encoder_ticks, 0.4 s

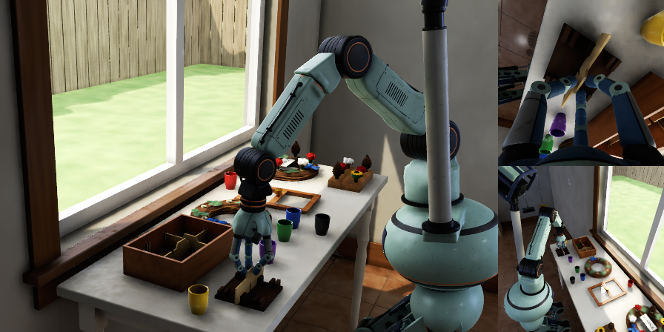R joints -56 42 91 -11 42 64, 281 465 69, 0 1 -100, 100 0 0, 16, tips 0 -16 147, 13 8 147, -14 8 147. Torso joints 241. Base. Camera -218 1627 716, 39 -87 -30, -91 -42 4
1409,2522,3086,1919,2524,2776,16,0,-16,147,13,8,147,-14,8,147,241,0,0,2048

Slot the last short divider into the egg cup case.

1409,2522,3088,1918,2520,2777,1,0,-9,147,7,4,147,-8,4,147,241,0,0,2048
